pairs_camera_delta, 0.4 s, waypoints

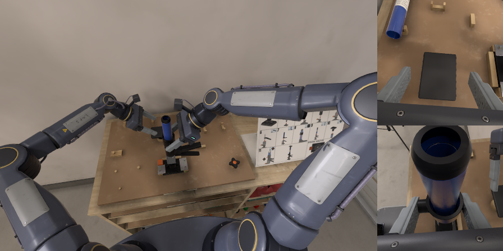R -70 54 595, -70 55 46, -16 -75 64, 57. L -162 -1 778, 70 37 61, 16 75 -64, 83. Base. Camera 724, 0 -65 -76

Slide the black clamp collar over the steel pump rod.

R: position x=+0 y=+15 z=+19 rotation rx=-0.2 ry=+0.1 rz=-0.1 grip=+14 | L: position x=+0 y=+0 z=+0 | base forward=+0 left=+0 turn_left=+0.0
